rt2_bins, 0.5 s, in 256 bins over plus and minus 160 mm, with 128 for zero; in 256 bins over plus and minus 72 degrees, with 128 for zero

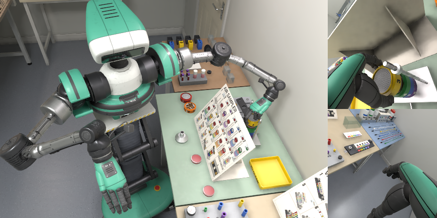R 475 -213 408, 0 0 -100, 100 0 0, 96, tips 15 -12 123, 21 106 124, 4 106 125, -13 107 122, -28 104 102. L 312 596 142, 13 -2 -99, 9 100 -1, 68, tips 15 -7 124, 24 -90 126, 6 -90 125, -10 -43 56, -22 -42 51. Base. Camera 874 -299 1188, -59 36 -72, 50 86 2

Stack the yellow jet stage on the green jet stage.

0 128 128 128 128 128 128 0 128 128 128 128 128 128 128 128 128 128 128 128 128 128 128 128 128 107 128 128 128 113 128 128 128 128 128 128 128 128 128 128 128 128 128 128 128 128 128 128
